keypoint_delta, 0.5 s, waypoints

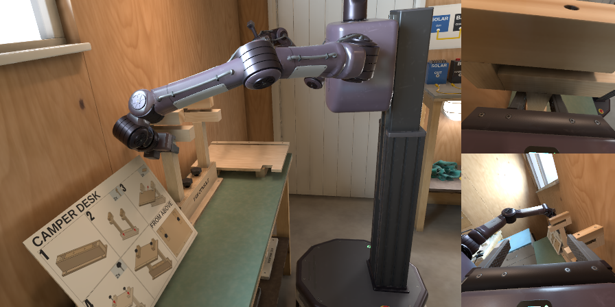R 53 117 1307, -40 7 -91, -87 29 40, 110. L -221 350 953, 23 56 80, 96 0 -27, 37. Base. Camera 609, -3 37 93, 100 9 0

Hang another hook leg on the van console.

R501500500499500500499499500 L501523500490500503509499498 B500500500
